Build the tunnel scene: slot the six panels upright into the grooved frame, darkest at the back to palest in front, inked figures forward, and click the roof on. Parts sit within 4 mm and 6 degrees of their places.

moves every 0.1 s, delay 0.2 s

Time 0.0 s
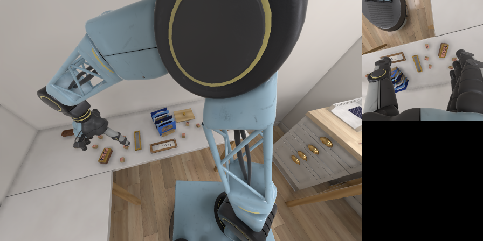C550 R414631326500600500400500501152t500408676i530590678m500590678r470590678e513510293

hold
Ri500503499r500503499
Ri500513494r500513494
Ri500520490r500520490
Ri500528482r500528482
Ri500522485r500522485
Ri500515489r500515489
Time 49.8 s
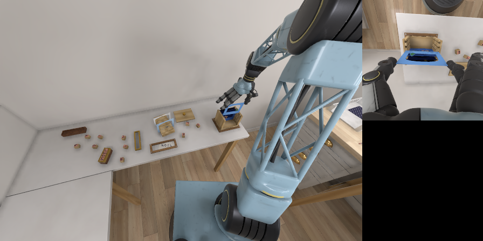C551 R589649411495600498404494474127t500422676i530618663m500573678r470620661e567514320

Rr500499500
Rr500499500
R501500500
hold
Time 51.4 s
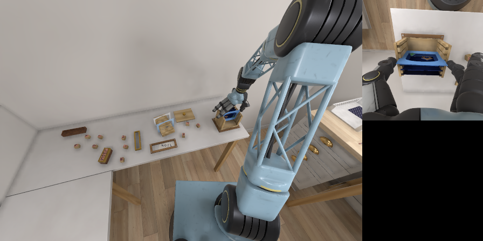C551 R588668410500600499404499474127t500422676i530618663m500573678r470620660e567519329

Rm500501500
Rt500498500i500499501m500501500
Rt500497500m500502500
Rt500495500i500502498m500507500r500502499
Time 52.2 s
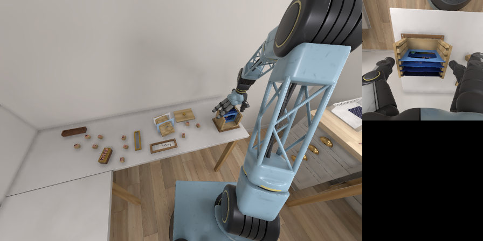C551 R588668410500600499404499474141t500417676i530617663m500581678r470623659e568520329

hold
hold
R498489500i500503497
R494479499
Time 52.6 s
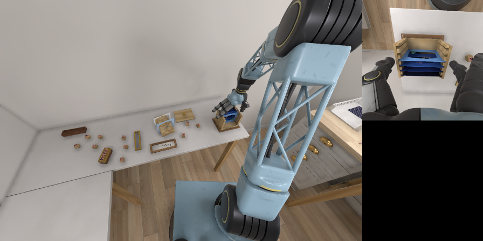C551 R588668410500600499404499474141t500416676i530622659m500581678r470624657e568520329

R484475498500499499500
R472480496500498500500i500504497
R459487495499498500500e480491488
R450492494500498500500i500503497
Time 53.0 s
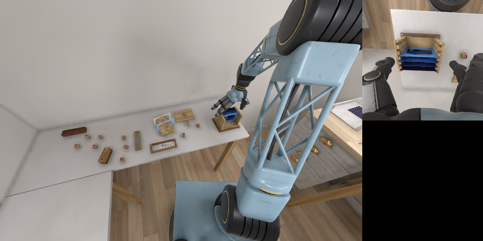C550 R582660409500600499404500472141t500416676i530622659m500581678r470624657e564516323

R443496493500497500500i500501499
R441499493500497500500
R441500493500497500500
R441500492500497500500
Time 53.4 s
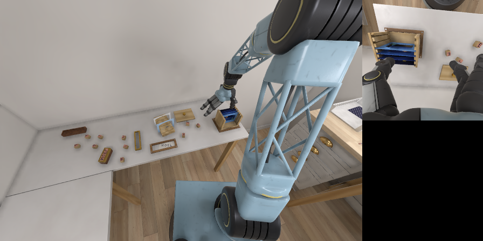C550 R560657406501600499405500469141t500416676i530625656m500581678r470624657e555513319

R441500492500497501500
R441499493500496501500
R441500493500496501500
R440500493500496501500
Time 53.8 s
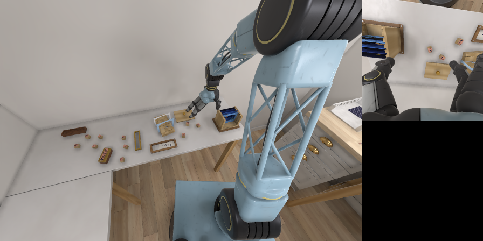C550 R536658403501600499406500465141t500416676i530625657m500581678r470624657e548512317

R441500492500497501500e477502499
R441500493500497500500e477502500
R441500493500496500500e478503501
R441500493500496501500
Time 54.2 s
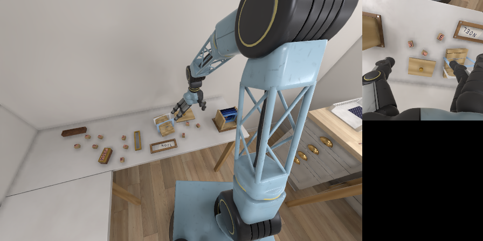C551 R511658400501600499408500461141t500416676i530625657m500581678r470624657e539513317

R442500492500497501500
R442501492500497501500
R445504493501497500500
R450508494
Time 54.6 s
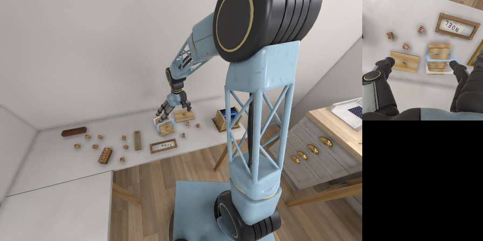C550 R488658396501600499410500456141t500416676i530625657m500581678r470624657e530515318

R463514495500498501500
R477520497
R491523499500499501500
R498522500
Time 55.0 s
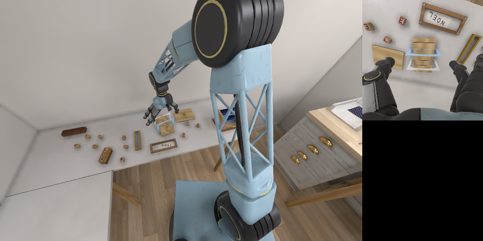C550 R472663394500600500411500454141t500416676i530625657m500581678r470624657e523519322

R501514500
hold
hold
hold
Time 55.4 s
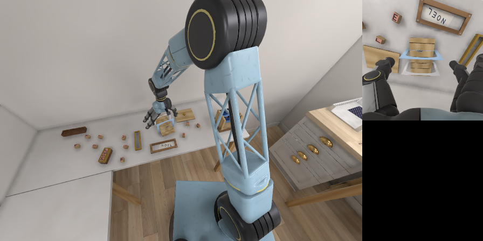C551 R471669394500600500411500453141t500416676i530625657m500581678r470624657e521521325

R500508500t500502500m500498500
R500516500t500502501i500499501m500498501
R500519500i500497502r500498502
R500515500t500502500i500499500m500498500r500501499
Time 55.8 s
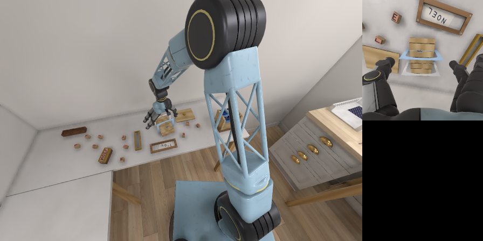C550 R471672394500600500411500453139t500418676i530625657m500580678r470624657e520522327

R501508500t500501500i500499501r500499501
Ri500500501m500499500r500499501
Ri500502499r500501499
Ri500499500m500499500r500501500
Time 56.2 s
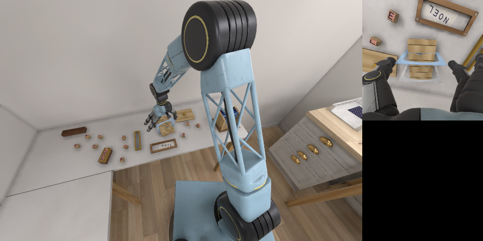C551 R471676394500600500411500454135t500419676i530624658m500578678r470623658e519524329

Rr500499501
Rt500503500i500501499r500501499
Rt500505500m500496500
hold
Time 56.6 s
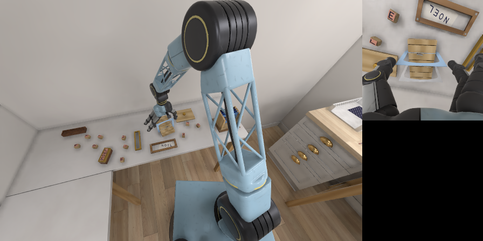C551 R471676394500600500411500453134t500419676i530623658m500577678r470622659e519524329

Rm500496500
Rt500502500m500496500
Rt500498500i500498501m500499500r500502498
Ri500497502m500501500r500501499
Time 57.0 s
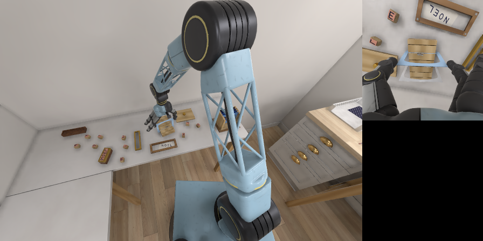C551 R471676394500600500411500453126t500423676i530625657m500573678r470622659e519524329

Rt500499500i500497503m500501500
Rt500502500i500498502m500498500r500501499
Rt500502500
Rt500502500i500502498m500499500r500504496
R500498500i500503498m500499500r500504496
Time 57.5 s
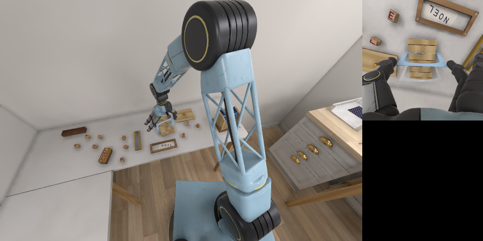C551 R471676394500600500411500453126t500423676i530621660m500573678r470620661e519524329

R500490500i500501499r500503497e499495493
R500479500i500498502
R500465500t500501500i500499501r500503497
R501456500t500501500m500499500
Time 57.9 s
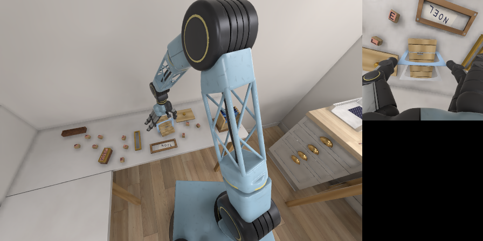C551 R471673394500600500411500453125t500423676i530621661m500572678r470619662e519522326

R503454500t500501500i500502498m500499500r500504497
R504464500t500503500i500503497m500497500r500507494
Rt500505500m500495500
R501496501m500495500
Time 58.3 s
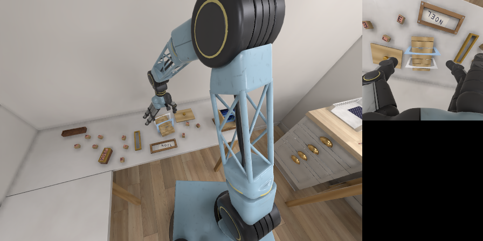C550 R472655394500600500411500453123t500425676i530622659m500571678r470620661e524516319

Rt500504500m500495500r500502498
Rm500495500
Rt500503500m500495500
Rt500503500m500495500
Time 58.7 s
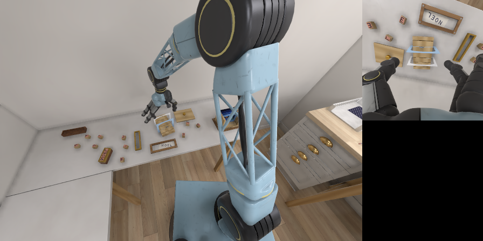C550 R472654394500600500411500453113t500429676i530625657m500565678r470624657e525516318

Rt500504500m500495500
Rt500504500m500495500
Rt500504500m500495500
Rt500504500m500495500
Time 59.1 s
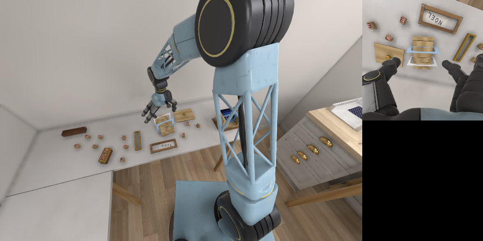C550 R472655394500600500411500453104t500432676i530625657m500560678r470625657e525516318

Rt500504500m500495500
Rt500504500m500495500
Rt500505500m500495500
Rt500505500m500495500
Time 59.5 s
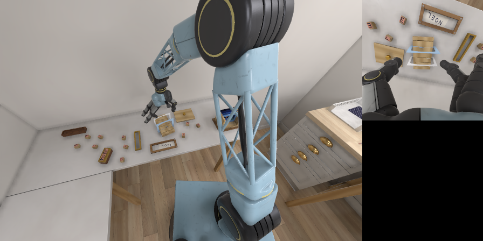C550 R472655394500600500411500453094t500436676i530625657m500554678r470625657e525516318

Rt500505500m500495500
Rt500504500m500495500
Rt500504500m500495500
Rt500504500m500495500
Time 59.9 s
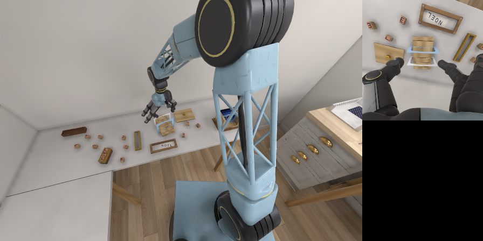C551 R472655394500600500411500453084t500441676i530625657m500549678r470625657e525516318

Rt500504500m500495500
Rt500505500m500495500
Rt500505500m500495500
Rt500505500m500495500
